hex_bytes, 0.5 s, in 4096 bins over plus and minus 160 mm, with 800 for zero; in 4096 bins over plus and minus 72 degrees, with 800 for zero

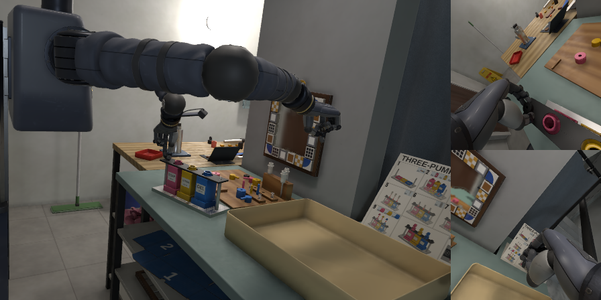R 294 161 1000, 36 90 24, 77 -43 47, 0, tips 21 44 80, 18 47 124, 6 44 75, -10 40 66, -22 39 60. L -162 326 1247, -1 100 0, 28 0 -96, 22, tips 15 -28 125, 23 -64 125, 6 -65 125, -10 -40 66, -21 -39 60. Base. Camera 456, 3 22 97, 99 -12 0

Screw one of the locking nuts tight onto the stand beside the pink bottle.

800800800800800800FFF80080080080080080080080080080080080080080080080980380F7FF803DEAF9C80F76D7D47F484F7E880084C7E78018007C58077F47BA800800800
